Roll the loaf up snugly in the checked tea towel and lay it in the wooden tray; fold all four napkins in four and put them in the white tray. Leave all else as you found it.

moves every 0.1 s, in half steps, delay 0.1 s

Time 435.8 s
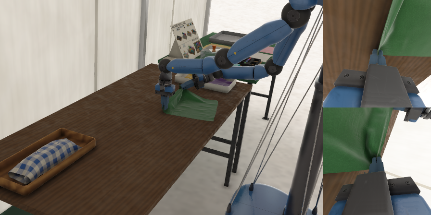C523 R543688771409533474478410462002e666645757 L519701718506600498593494464005e582616683

R502484506487520513500 L500502500500496500500
R501490504492512509500
hold
L499500498
hold
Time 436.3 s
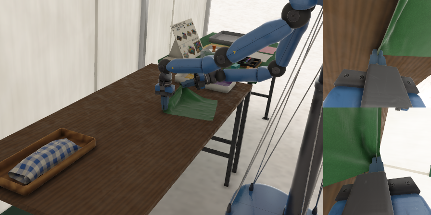C523 R543686772405526481481407470002e669646756 L519702718506600498594494465005e581616683

hold
R498500497 L500502500
R494500495 L500504500
R492502493 L498504501
R492502493500500500510 L497504502
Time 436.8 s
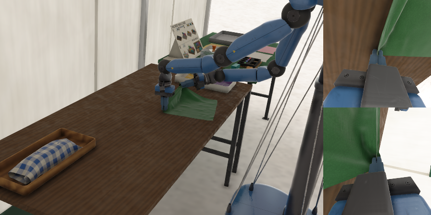C523 R542686771405526481481407469002e668646756 L519703718506600498594493465005e581615684

R490500497 L497504502
R488500501500500500521
R485500504 L500502500
R485498504500500500532 L500502500
R487498503 L500504500
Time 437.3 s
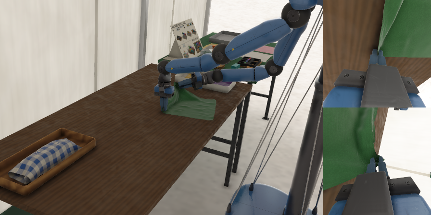C523 R538686771405526481481407469026e665645757 L518704719506600498594494465005e579612685

R487500503
R488500504
R489500506
R491500505
R490498503
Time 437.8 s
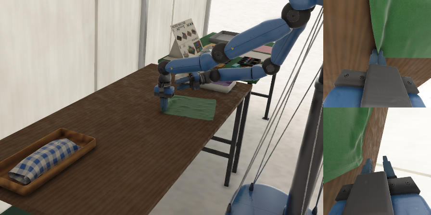C523 R535686773405526481481407469034e661644758 L518704719506600498594494465005e578612685

hold
L500500500
hold
hold
R506490501509488498500 L498500501501500502510
